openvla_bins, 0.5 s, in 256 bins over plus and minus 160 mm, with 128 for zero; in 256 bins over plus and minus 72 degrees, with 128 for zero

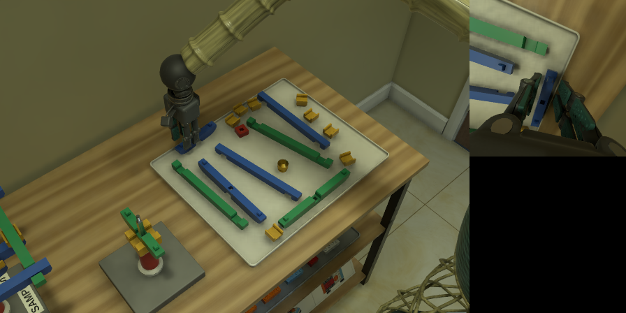R -135 -56 1445, 0 63 78, -71 -55 44, 34. Base. Camera 1147, 0 -63 -78

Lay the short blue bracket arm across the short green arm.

128 135 135 128 128 128 78 128 128 128
